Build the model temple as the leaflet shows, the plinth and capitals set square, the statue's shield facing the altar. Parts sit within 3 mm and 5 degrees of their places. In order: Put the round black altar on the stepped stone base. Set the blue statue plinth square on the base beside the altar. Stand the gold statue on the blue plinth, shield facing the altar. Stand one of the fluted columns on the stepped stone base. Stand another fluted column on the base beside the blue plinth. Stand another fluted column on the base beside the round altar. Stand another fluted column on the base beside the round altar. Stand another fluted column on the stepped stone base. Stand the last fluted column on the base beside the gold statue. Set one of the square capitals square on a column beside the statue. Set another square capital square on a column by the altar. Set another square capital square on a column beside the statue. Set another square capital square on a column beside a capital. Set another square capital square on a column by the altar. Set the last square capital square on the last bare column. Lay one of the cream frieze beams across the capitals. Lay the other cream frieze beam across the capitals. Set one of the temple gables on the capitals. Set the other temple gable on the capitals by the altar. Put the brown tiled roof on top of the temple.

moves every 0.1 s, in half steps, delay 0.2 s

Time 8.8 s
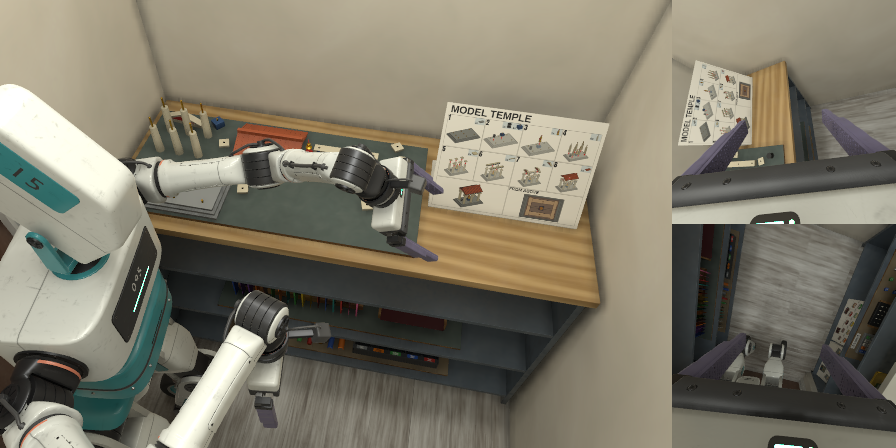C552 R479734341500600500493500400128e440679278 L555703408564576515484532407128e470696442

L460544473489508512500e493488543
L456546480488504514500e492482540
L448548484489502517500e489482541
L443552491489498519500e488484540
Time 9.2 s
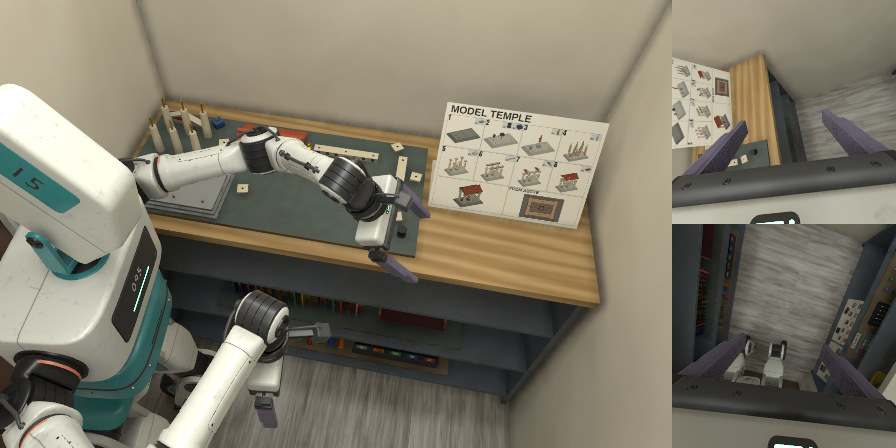C552 R479734341500600500493500400128e440679278 L547713402558581506475525406128e469693451

L442556497489494519500e487484537
L440558503491492521500e485488540
L437556508491490521500e487486534
L437554511493490522500e487486530
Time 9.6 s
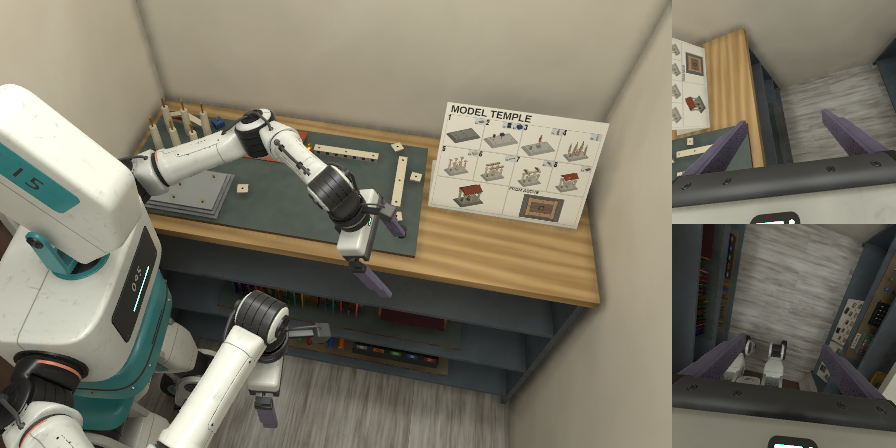C552 R479735341500600500493500400128e440679278 L535725400547588501475514404128e467689460

L438552514494490523500e487490530
L441548516494488523500e488492525
L444544515496488521500e487490523
L450538514497490519500e489494519
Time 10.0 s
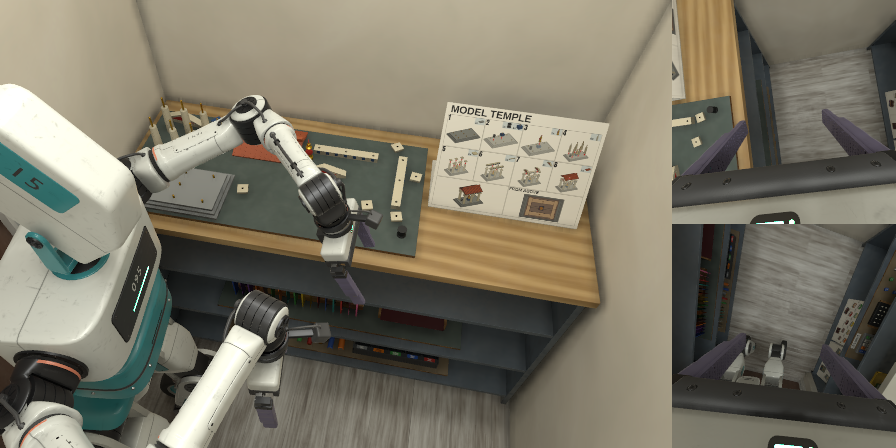C552 R479734341500600500493500400128e440679278 L521737403533594499481506402128e464687468

L455530513496490517500e492494516
L461526512498490513500e493498514
L467522509499492512500e495500511
L477516506499494509500e496496507
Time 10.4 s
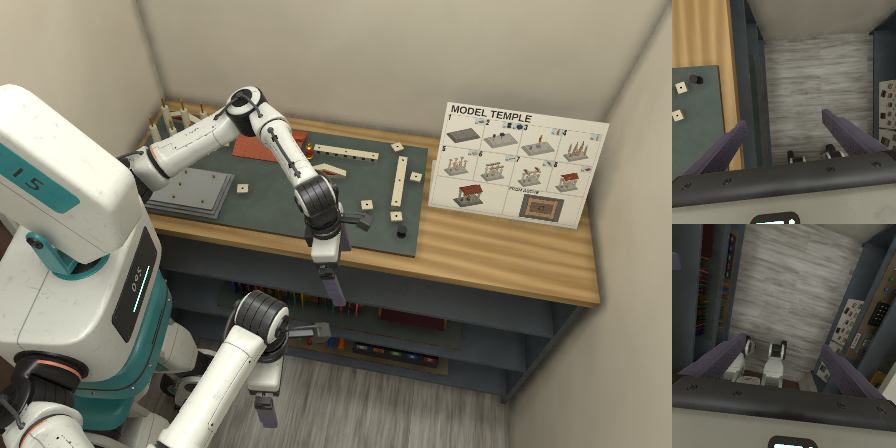C552 R479734341500600500493500400128e440679278 L510744406520598499490501401128e461685472

L487510506
L493504503501500503500
L497502501501500503500
hold
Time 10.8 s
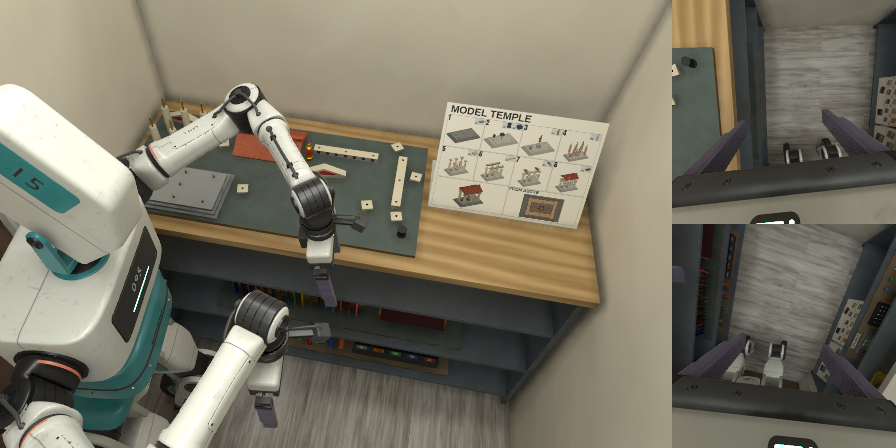C552 R479734341500600500493500400128e440679278 L506748408516599499493500400128e460685475

hold
hold
B505500500
B515500500
B526500500
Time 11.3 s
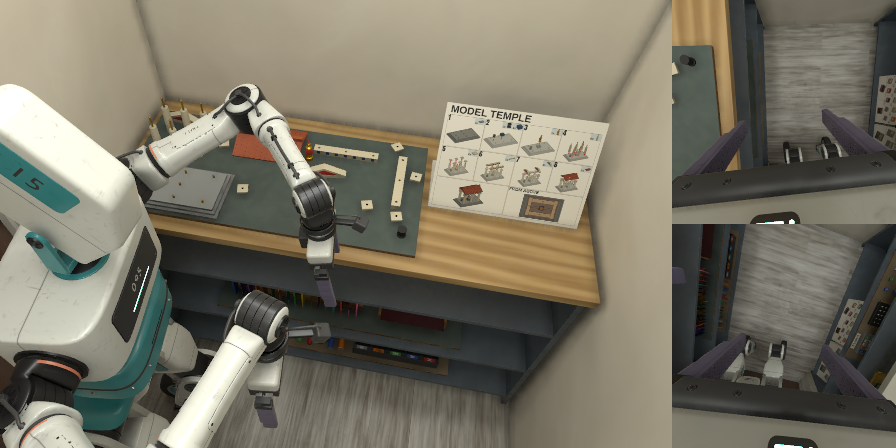C552 R479734341500600500493500400128e440679278 L506748408515599499493500400128e460685474

B537500500
B546500500
B553500500
B559500500
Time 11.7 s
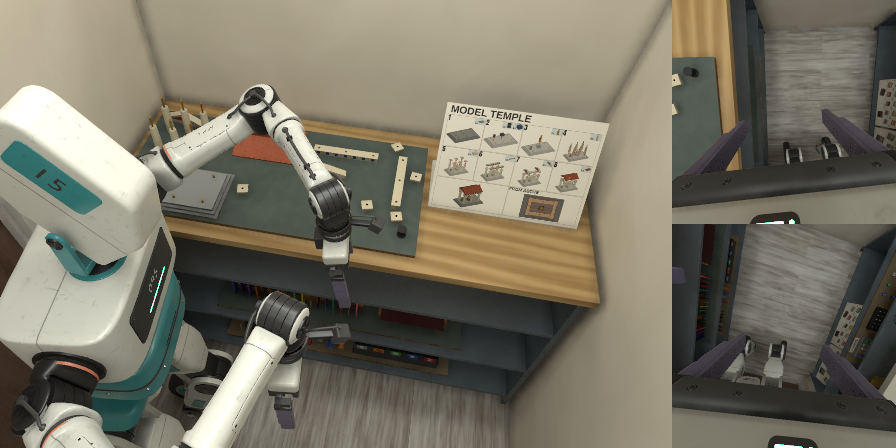C552 R489734341500600500493500400128e451679277 L516748407515599499493500400128e470685474

B563500500
B565500500
B565500500
B564500500
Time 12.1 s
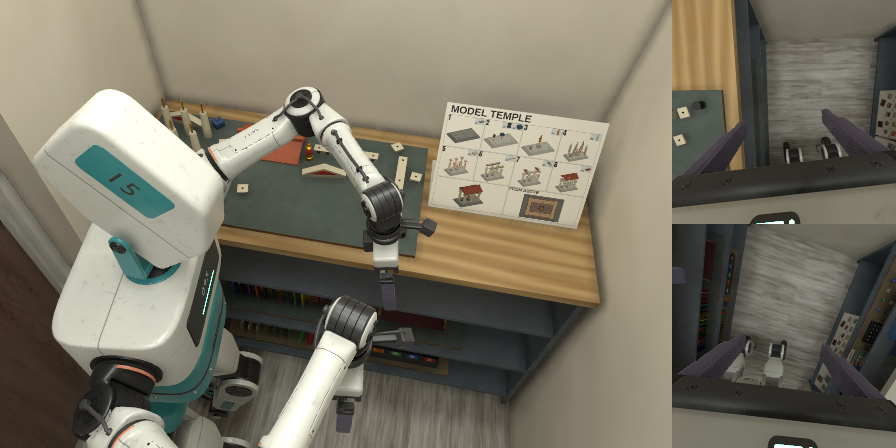C552 R514734339500600500493500400128e476679275 L541748405515599499493500400128e496685472

B560500500
B554500500
B546500500
B537500500
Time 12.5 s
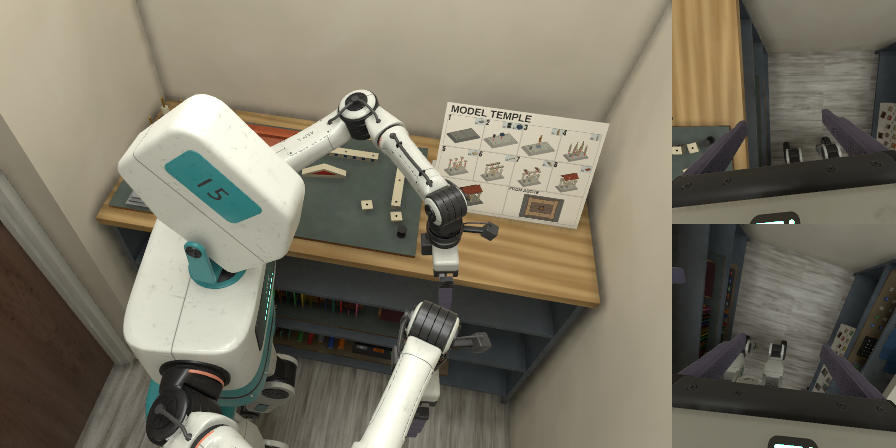C552 R543735337500600500493500400128e504679273 L569748403515599499493500400128e524685470

B527500500
B517500500
B507500501
B501500506
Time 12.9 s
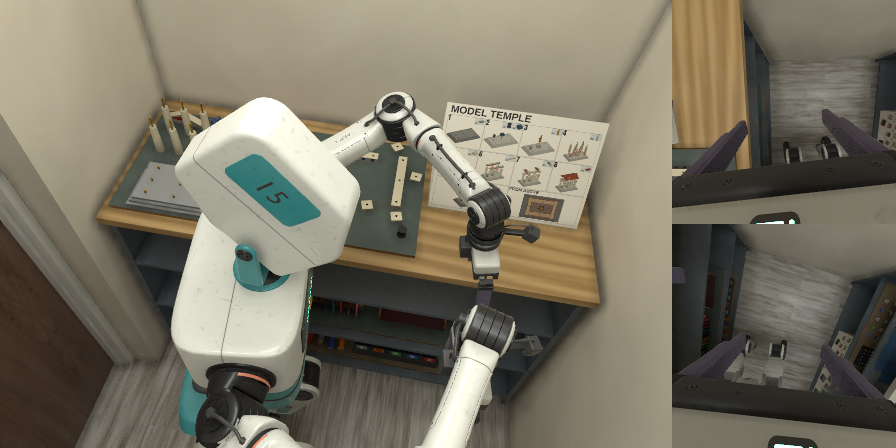C552 R560735336500600500493500400128e521679272 L586748402514599499493500400128e541685469

B501500514
B503500524
L503500502 B505500533
L501500503 B506500542
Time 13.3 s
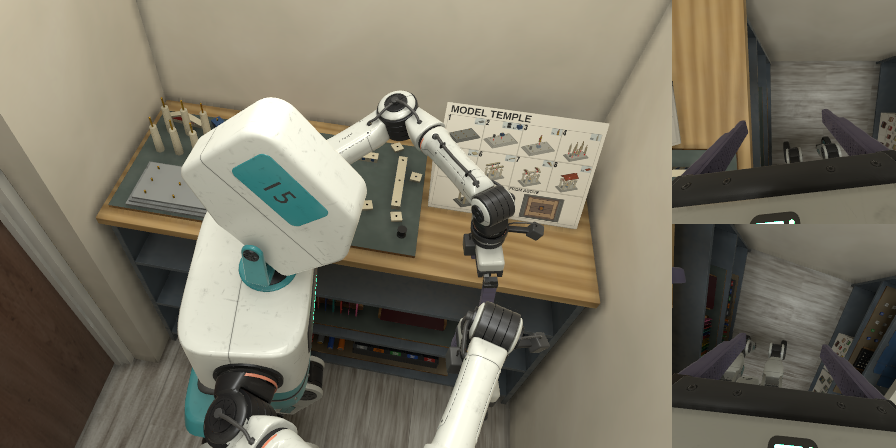C552 R562734338500600500495500400128e525679273 L587747404515599500495500400128e541685470

R501500503 B507500550
L499500502 B508501558
B509501564
B509501569
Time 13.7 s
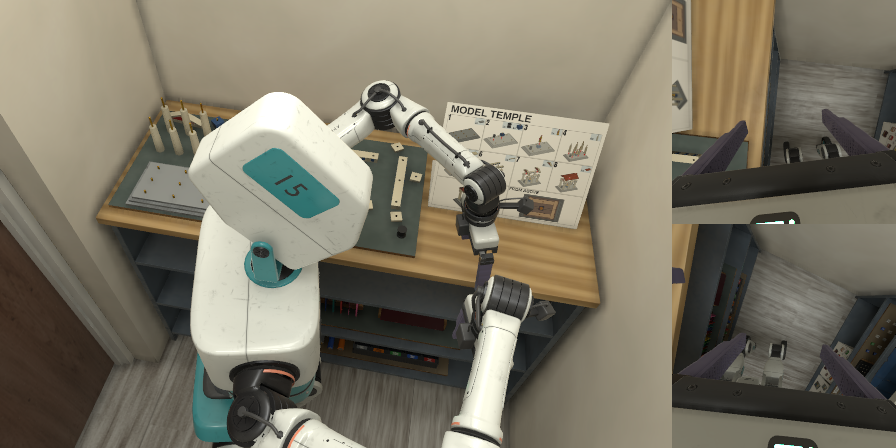C552 R569734350500600500508500400128e540679282 L585747420515599501507500400128e531685480

L499500502 B509500574
B510500577
R499500502 B510501579
B510501580
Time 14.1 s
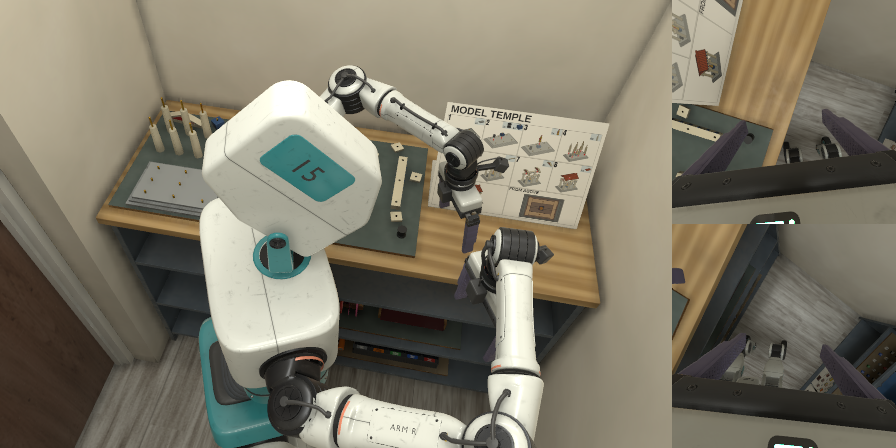C552 R576735374500600500528500404128e562679302 L578748446514599504528500404128e512685493

B510501581
B510501579
B510501576
B510500573
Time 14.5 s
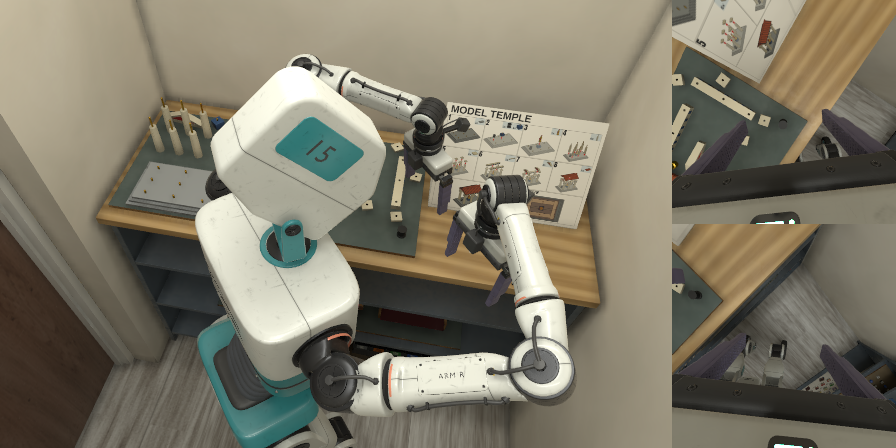C552 R578735403500600500551500414128e582679329 L562748473513599507550500414128e487685502

B509500569
B508501562
B507501555
L500500500 B506500548
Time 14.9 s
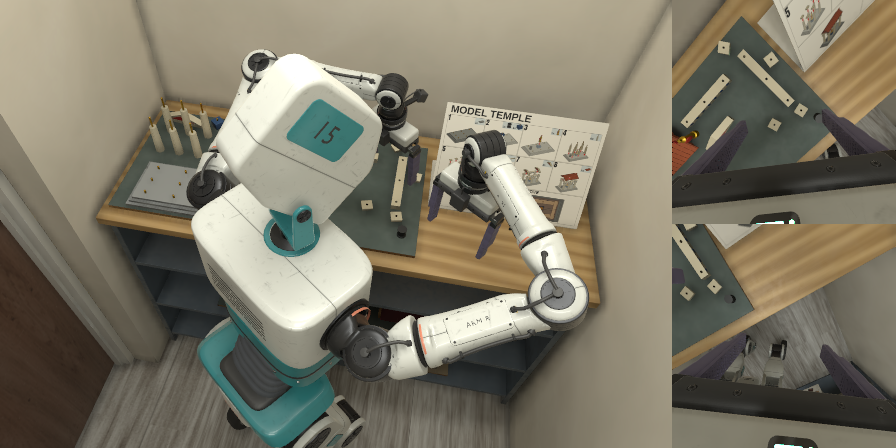C552 R574735429500600500569500427128e594679358 L543748494511599510568500427128e463685506

R501500498 L503500499 B505500541
B504500532
R501500498 B503500522
B502500512
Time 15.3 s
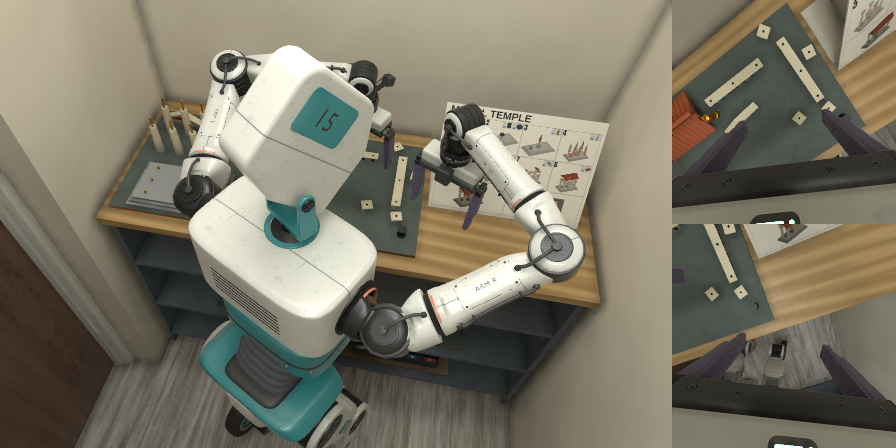C552 R567735446500600500579500438128e598679378 L527748505509599512579500438128e446685505

R502500497 L502500497
hold
hold
hold
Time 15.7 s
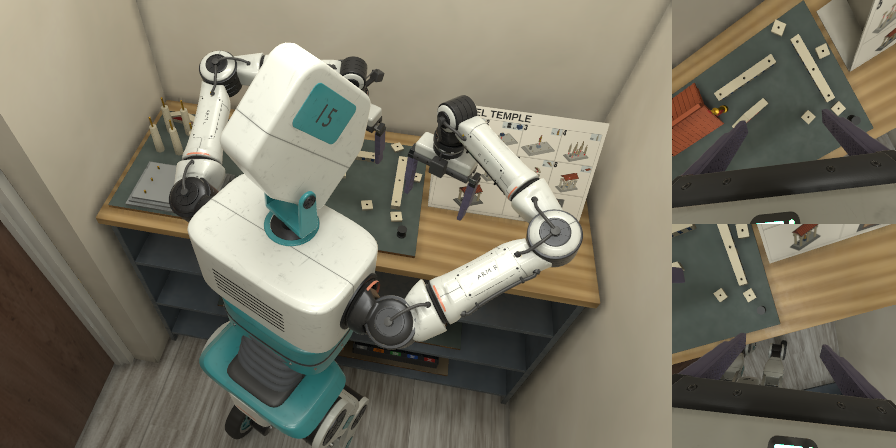C552 R565735450500600500581500442128e599679384 L523748508509599512581500442128e442685504

hold
R505492496500502500500 L503500495
R516482491500504500500 L511500488500498500500
R537478477501510498500 L526502469500496500500
R561480463501516498500 L542508448499494502460
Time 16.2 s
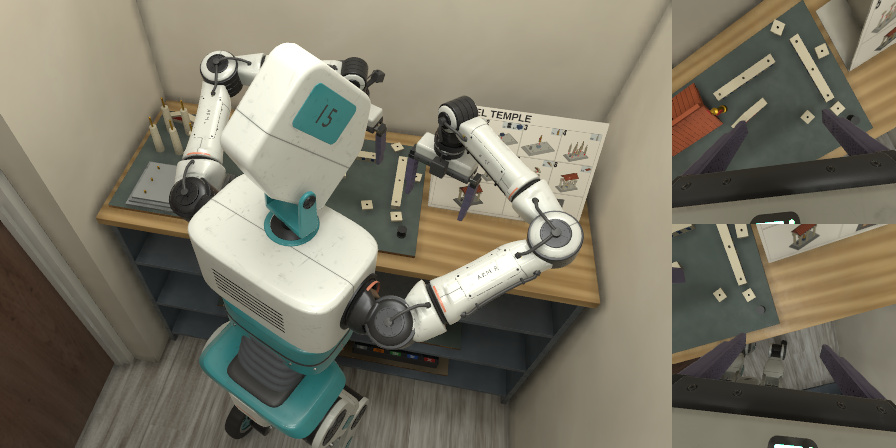C552 R566734450500600500581500441128e599679383 L523748507508599512581500442128e443685504

R584488450503522499500 L557522430497492501460
R599498441504526498500e521520418 L564540418497490501460e578504480
R603502436502528497500e515522416 L568562413497490501500e589510475
R603500436501528496500e512524424 L569578411497490501460
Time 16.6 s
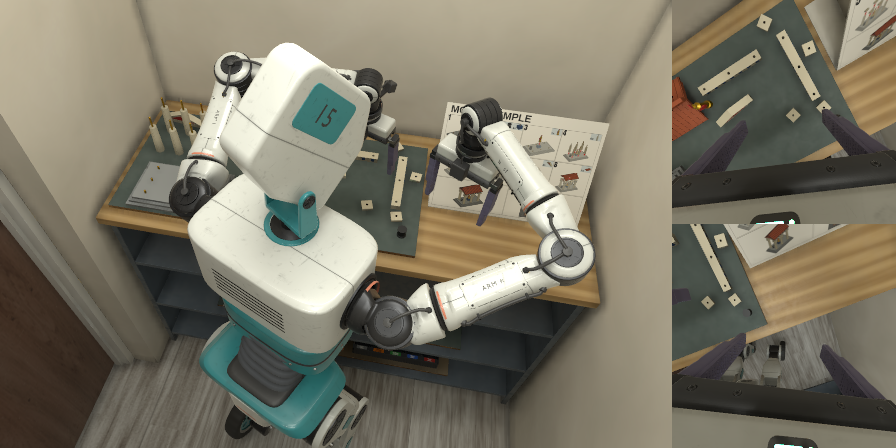C552 R578730442501600501574500432128e603681373 L532750497507599512584500445128e453685502

R604500437501528496500e508526431 L568586416497490501460
R605500436501528496500e503526437 L564586422497492501460
R605500436502528497500e500526442 L548572438498494499481
R604500437501528496500 L532554459499496497500
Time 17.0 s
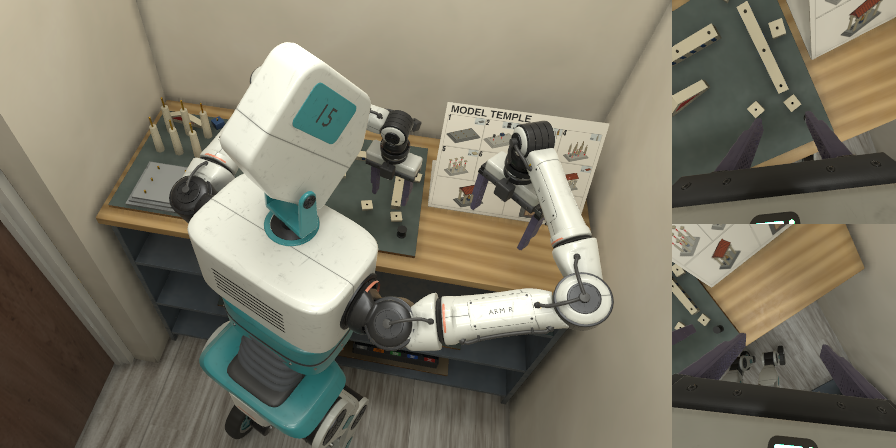C552 R601730428503600503558500418128e605686355 L546766478505599510588501452063e473689495

R602498438502528494500 L516534479
R600498440502526494500 L506516494498500499500
R589500446501524496500 L500506500
R572500457498520496500 L500502500
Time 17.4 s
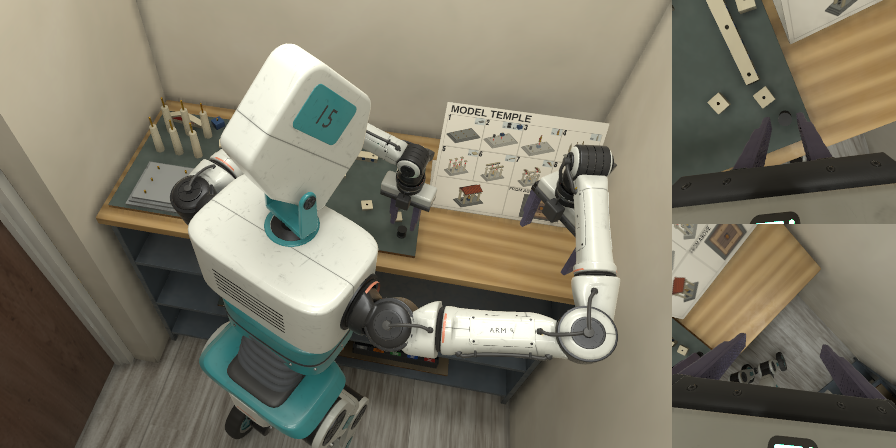C552 R624730414506600504539501408128e605692344 L554778468504599510590500455044e483696490

R547500473498512496500
R522500488499506497500
R508500496
hold
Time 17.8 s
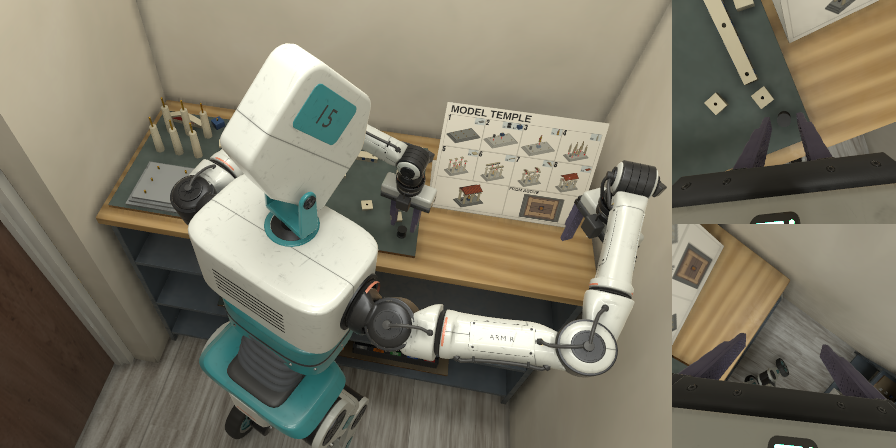C552 R639730405508600502526500403128e605694341 L554779468505599509589500455044e483697490

hold
hold
L500506500
L500514500
L500530500
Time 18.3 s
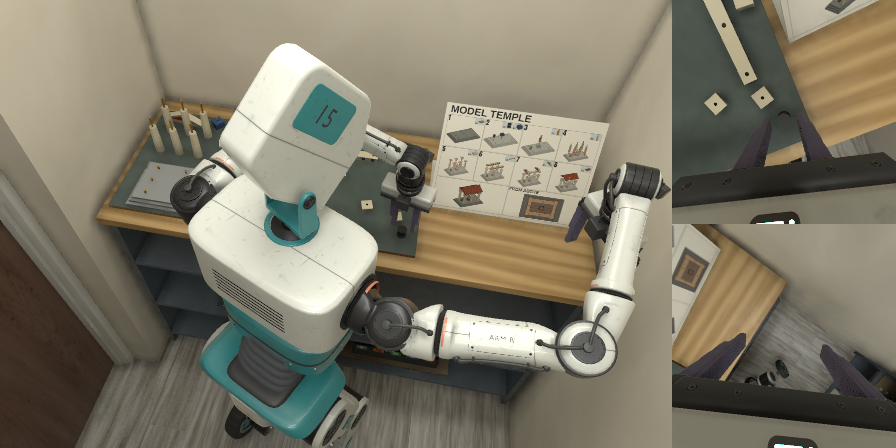C552 R640730404509600502525500403128e605694340 L554779468505599509589500455044e483697490

L500540500
L499534502
L500520500500500500470
L500508500
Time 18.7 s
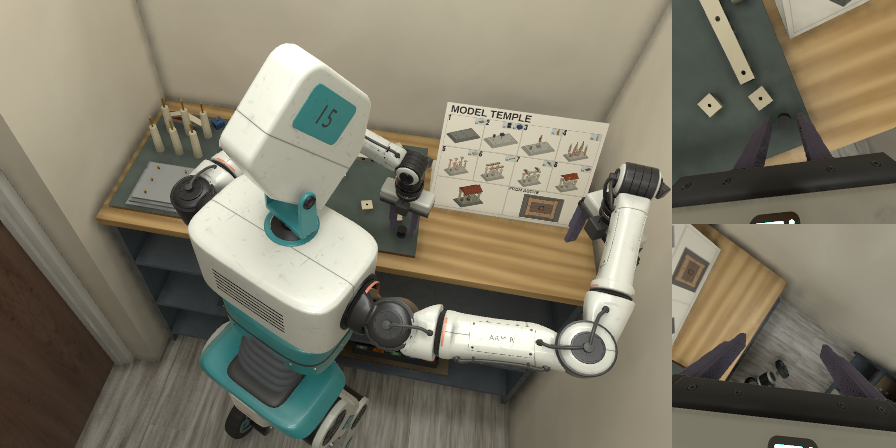C552 R640730404509600502525500403128e605694341 L554785468505599509589500455044e484700490

hold
hold
hold
hold
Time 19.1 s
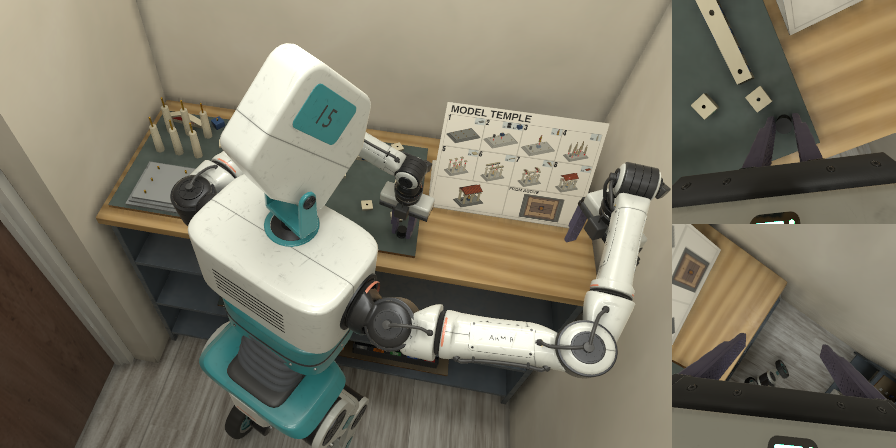C552 R640730404509600502525500403128e605694341 L554787468504599509589500455025e484702490

hold
L500492500
L497480501
L488458504
L472440510e470462516
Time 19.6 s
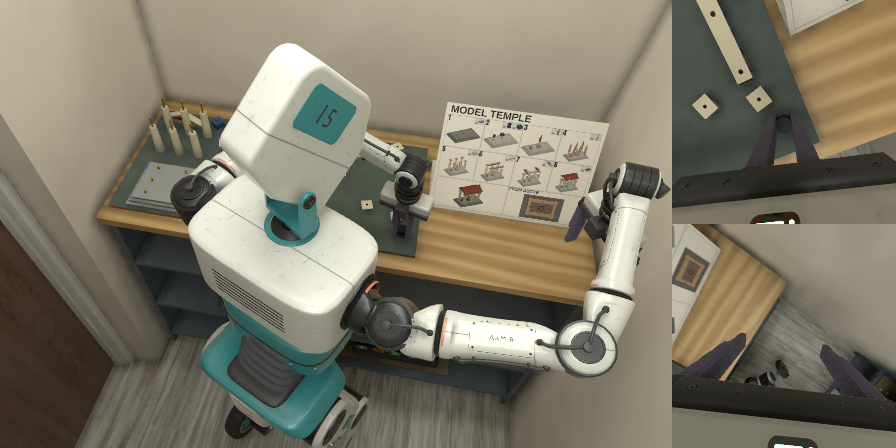C552 R640730404509600502525500403128e605694341 L554786468505599509589500455024e484701490

L441444523e443456532
L412460535e418464544
L391480540e397478549
L379494544e385488546
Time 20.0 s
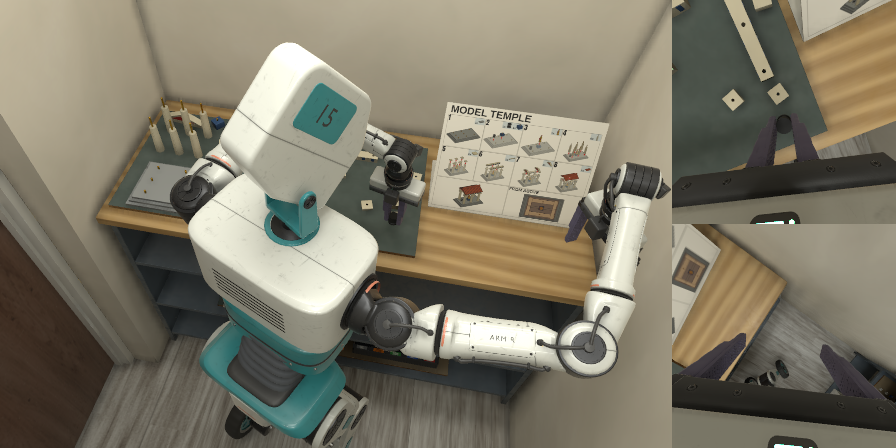C552 R640730404509600502525500403128e605694340 L545775472505599510589500455024e476694494

L375500544e378494539
L375502544e372502530
L375502544e368504518
L373502543e364510505
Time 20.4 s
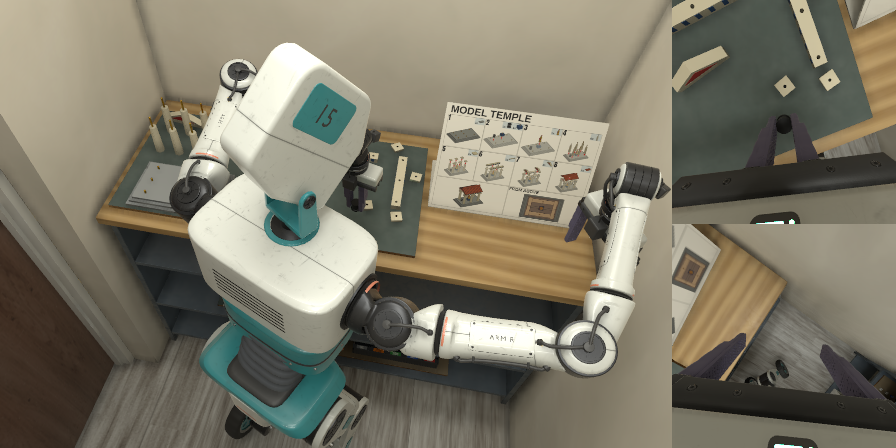C552 R640730404509600502525500403128e605694340 L519773481506599509589499455024e451690504

L372502540e359514492
L373502538e359522478
L373502538e354534463
L372502537e358542446
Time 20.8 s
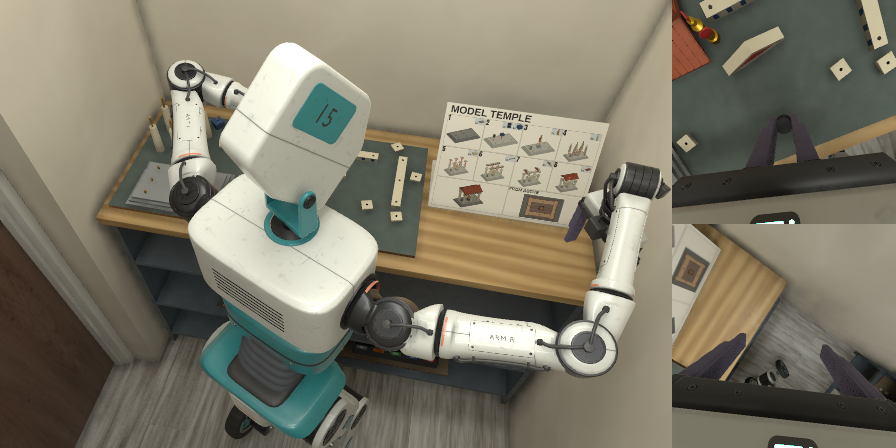C552 R640730404509600502525500403128e605694340 L492773490506599509589499455024e421693505

L371500534e360548428
L371500531
L371502527
L371502527
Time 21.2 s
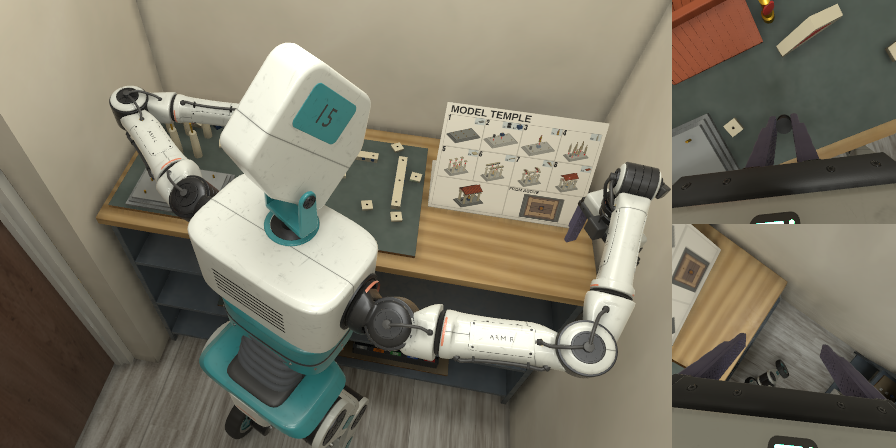C552 R640730404509600502525500403128e605694340 L464773498506599509589499455024e389702494

L370502526
L368502525e441572383
L367502522
L369502520
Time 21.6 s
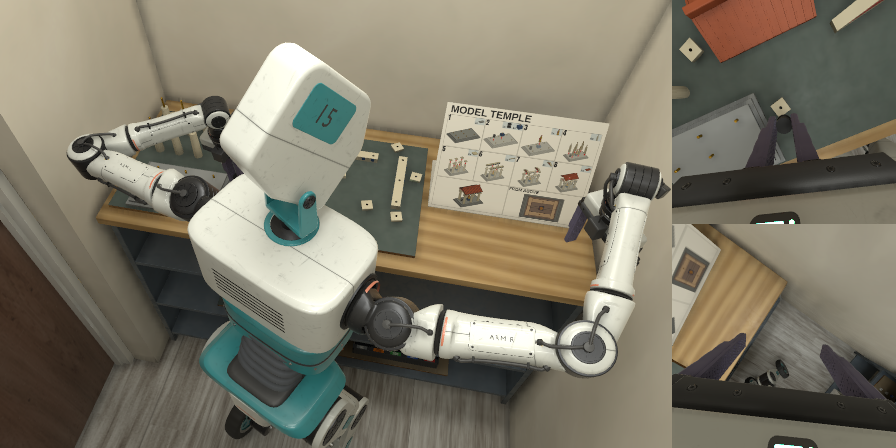C552 R640730404509600502525500403128e605694340 L437773503506599509589499455024e367717469

L367502519e476514410
L367502519e480490419
L365500518e487488433
L368500518e492494447
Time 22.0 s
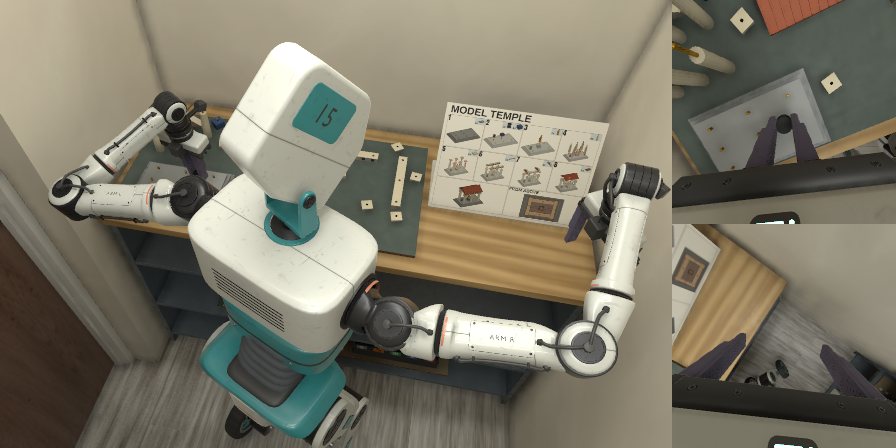C552 R640730404509600502525500403128e605694340 L409774507506599509589499455024e360727447

L382502515e497502464
L401504511
L432508508
L463514504
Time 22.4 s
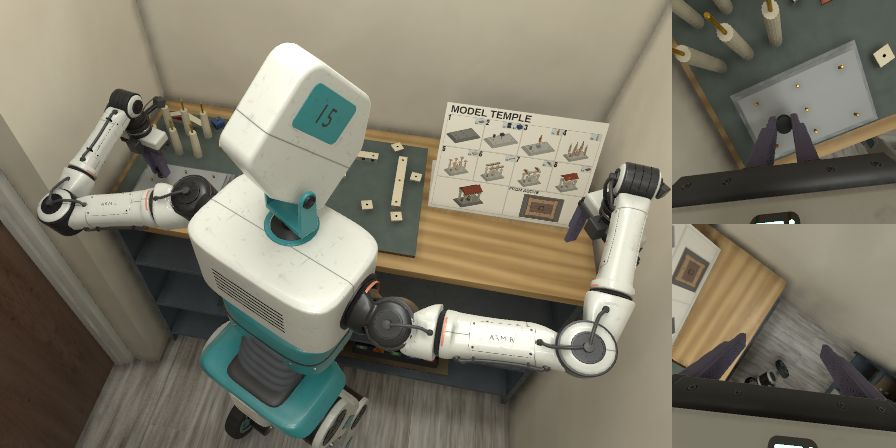C552 R640730404509600502525500403128e605694340 L383774511506599509589499455024e358726435

L484510502
hold
hold
hold
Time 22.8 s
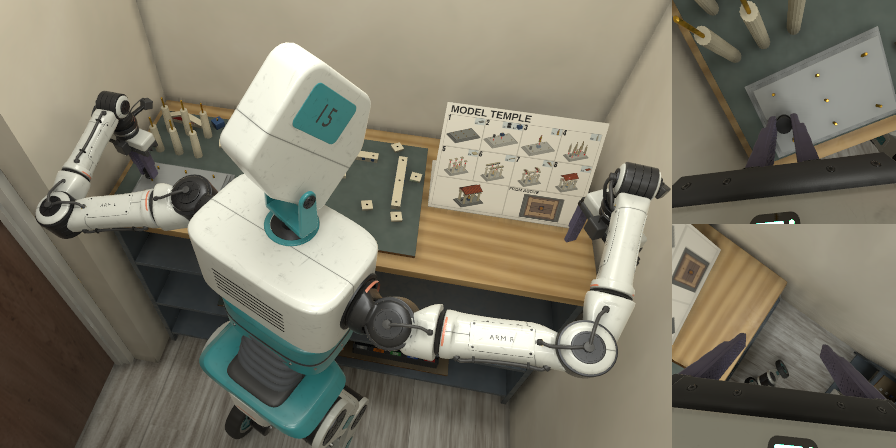C552 R640730404509600502525500403128e605694340 L376776511505599509589500455024e358726433

L502502501
L501506503
L501508503
L501508503
L502508501
L500508500
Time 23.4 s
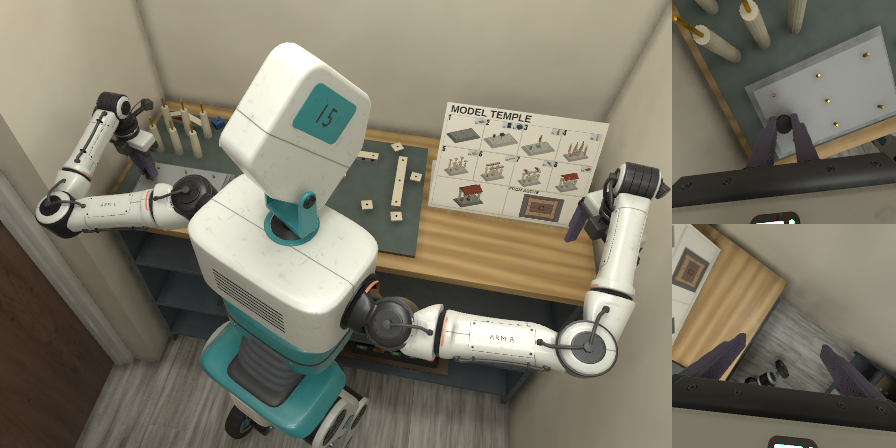C552 R640730404509600502525500403128e605694340 L376777512505599509589500455024e358725434

L500510500
L500510500
L500510500
L500510500
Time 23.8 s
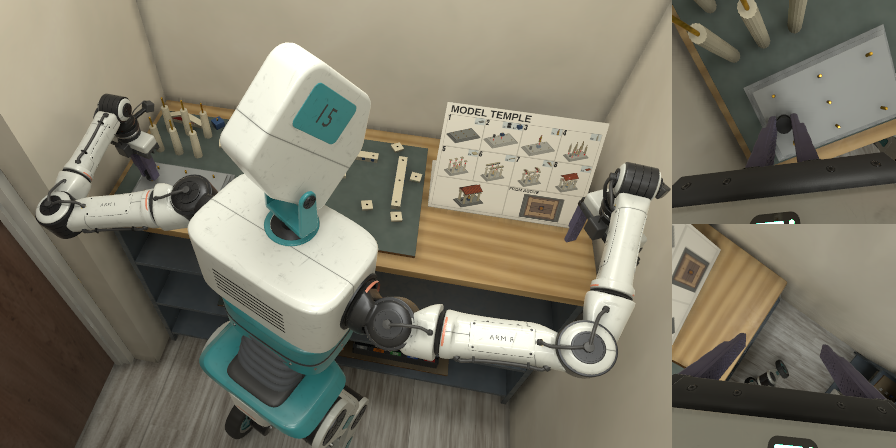C552 R640730404509600502525500403128e605694340 L376779512505599509589500455024e358726433

L500510500
L500510500
L500508500
hold
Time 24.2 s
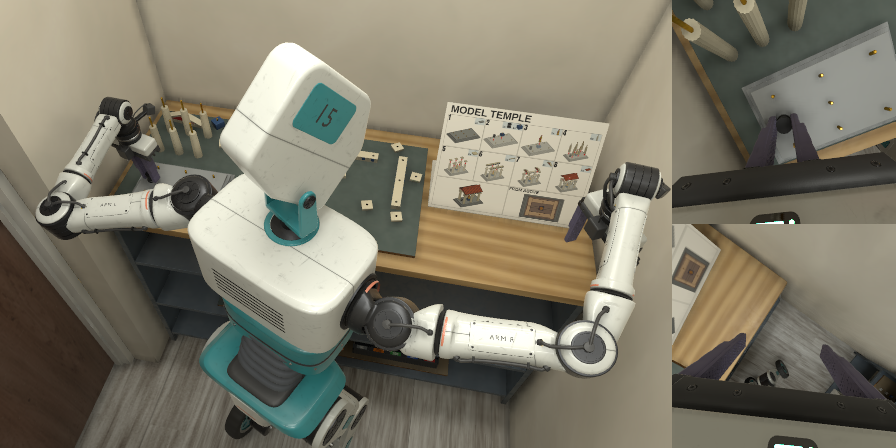C552 R640730404509600502525500403128e605694340 L376781512505599509589500455024e358726433

hold
L500500500
hold
hold
hold
L500500500500500500512
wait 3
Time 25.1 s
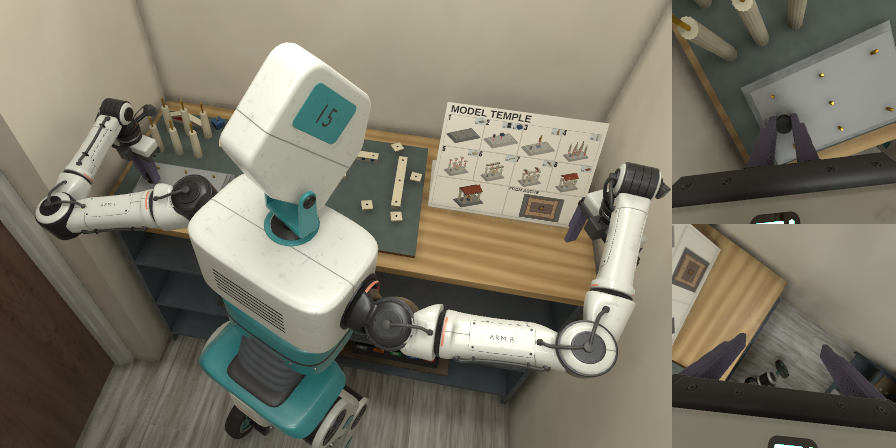C552 R640730404509600502525500403128e605694340 L376781512504599509589500455024e358726433

hold
L500498500
L500492500
L502472501
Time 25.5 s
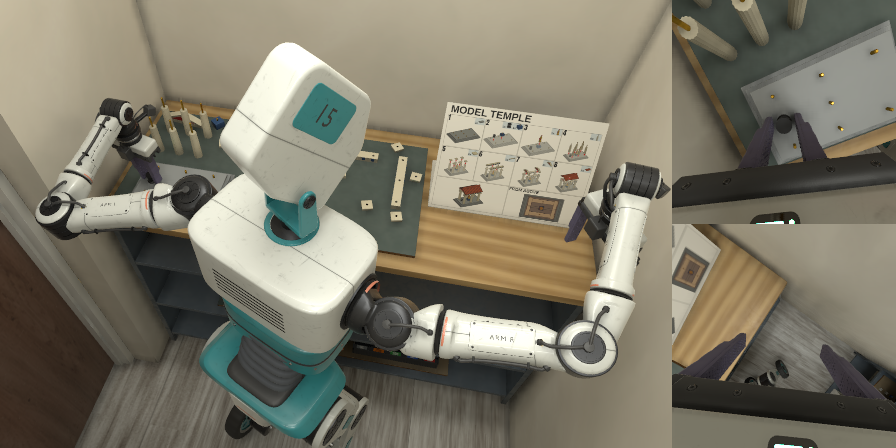C552 R640730404509600502525500403128e605694340 L376781512504599509589500455036e358726433

L502450504
L509428516500502500500e497470529
L518412534500506500500e496444545
L533404556500512500500e501430570
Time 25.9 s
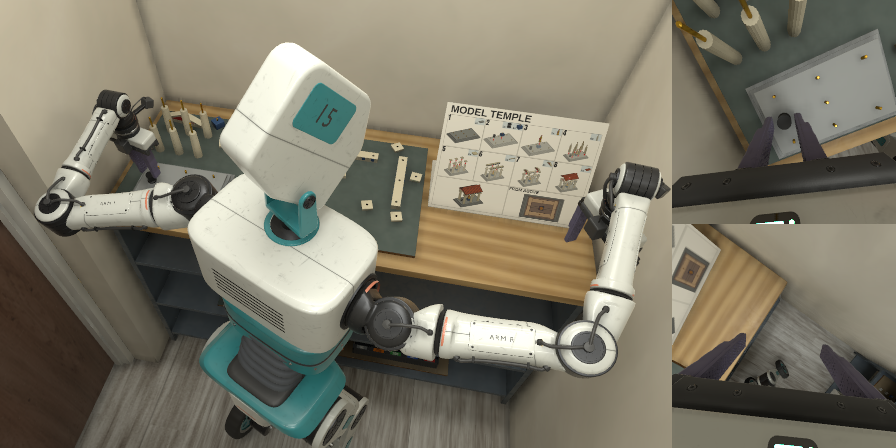C552 R640730404509600502525500403128e605694340 L376773513505599509589500455036e358724434

Re500504500 L545406576500514500514e514438598
L554416589500516500500e530462614
L555432594500518500500
L555454597500520500500
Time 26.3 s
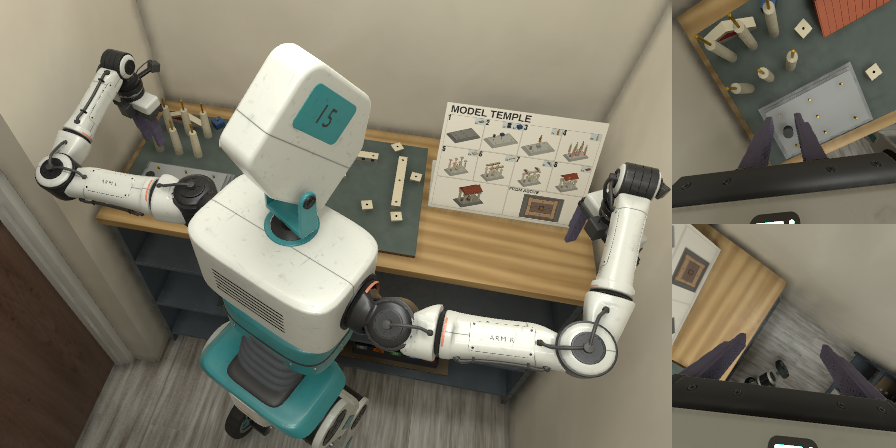C552 R640730404509600502525500403128e605694340 L384753526506599509585500448036e359712449

L556478595500518500500
L555494594502518501500
L552506595502518501500
L554524596503518502500
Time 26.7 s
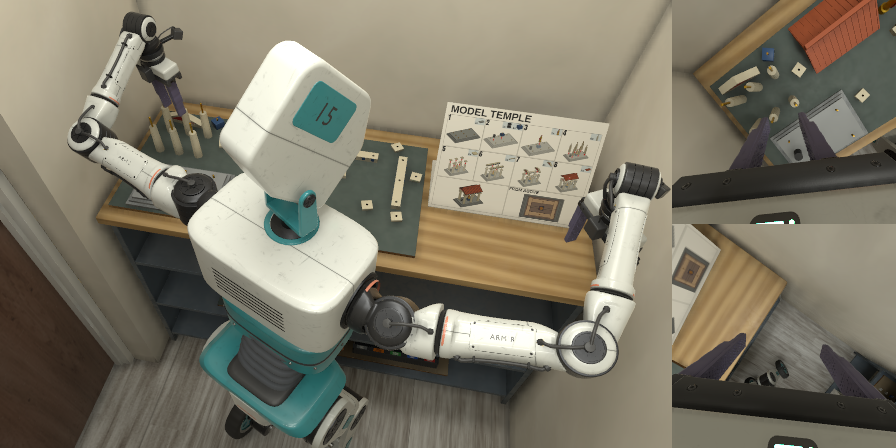C552 R640730404509600502525500403128e605694340 L397744547508599507577499436050e369708474

L554542596503518502500
L549562588503516502500
L541578578503514502500
L527586557503510502500
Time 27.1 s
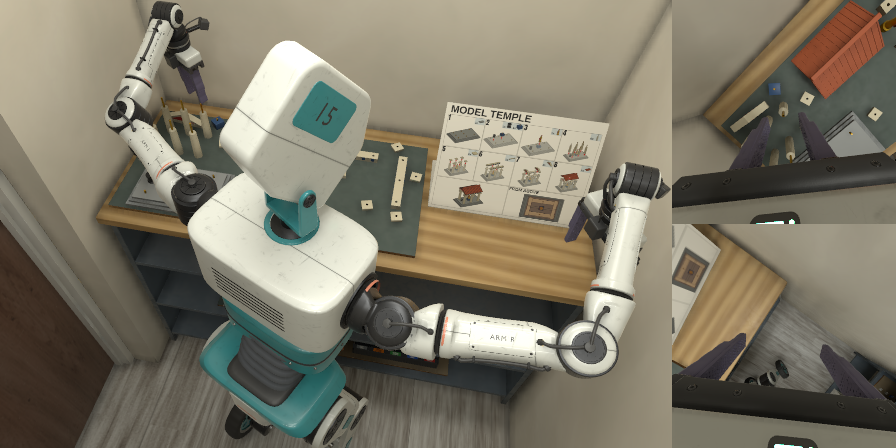C552 R640730404509600502525500403128e605694340 L409751567509599506567498426050e386708492

L514584536
L505572518503502499500
L498558506
L498538503
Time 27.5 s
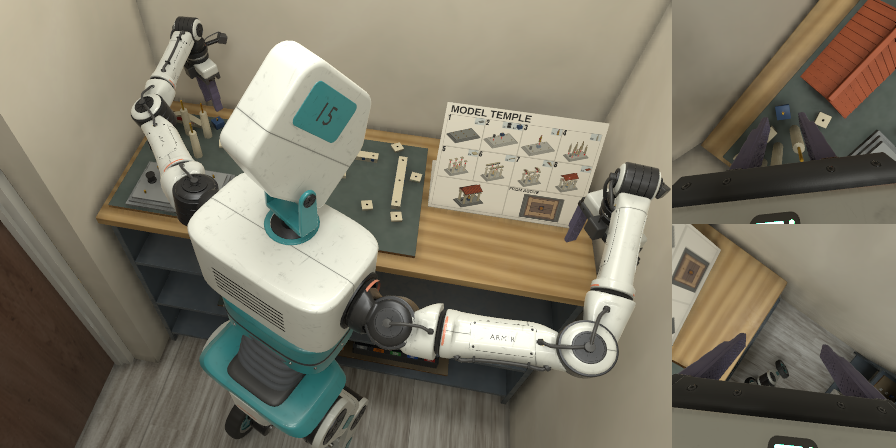C552 R640730404509600502525500403128e605694340 L415769577508599506563499422050e397712500

L499518502502500501500
L500506500
hold
hold
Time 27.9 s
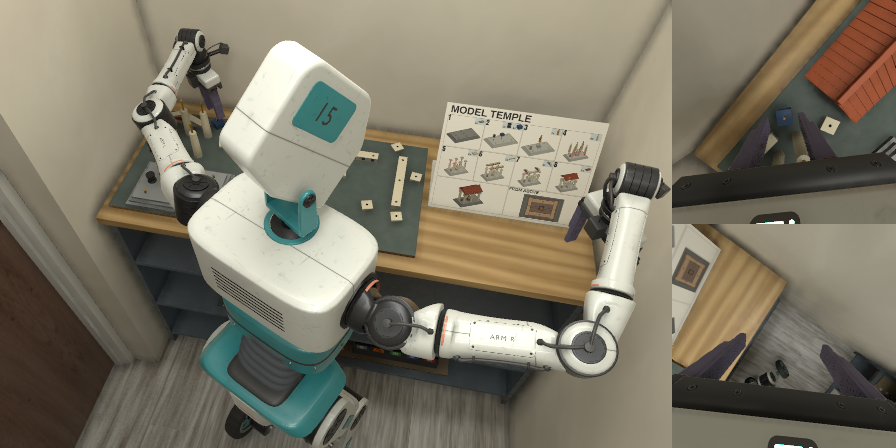C552 R640730404509600502525500403128e605694340 L415776577508599506562500422050e397715499

L500508500
L500518500
L500534500
L500544500
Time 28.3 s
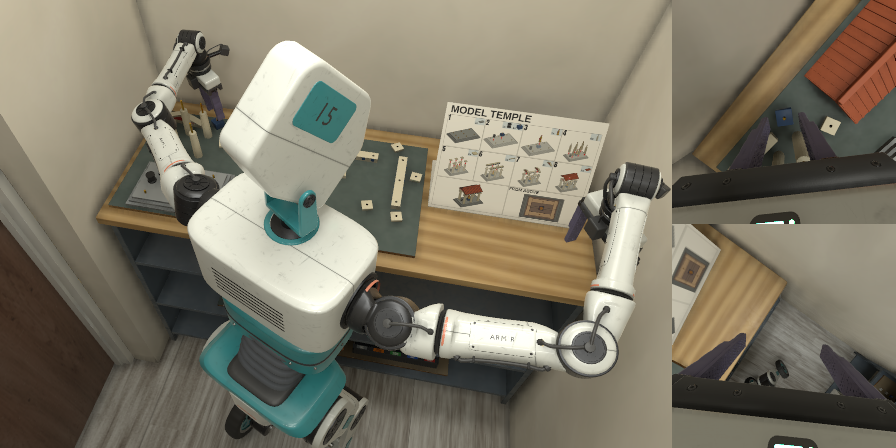C552 R640730404509600502525500403128e605694340 L415777577508599506562500422050e397716499

L500538500
L500524500500500500470
L500510500
hold
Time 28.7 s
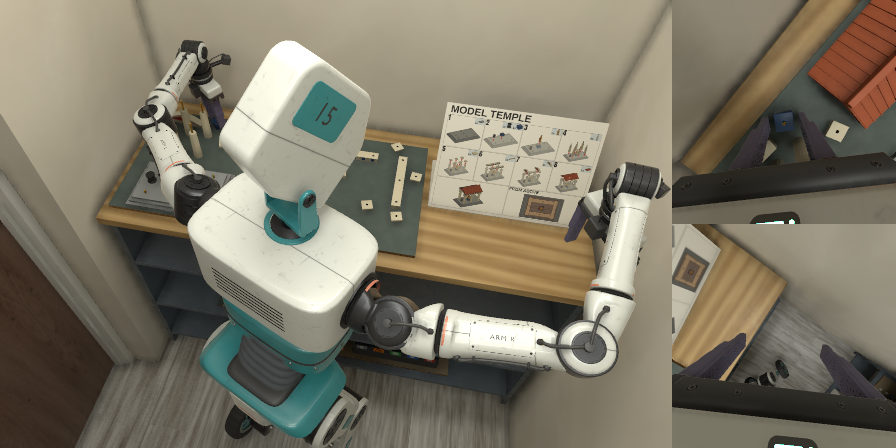C552 R640730404509600502525500403128e605694340 L414785577508599506562500422050e397718499

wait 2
L500500500
hold
L500494500
L500482500
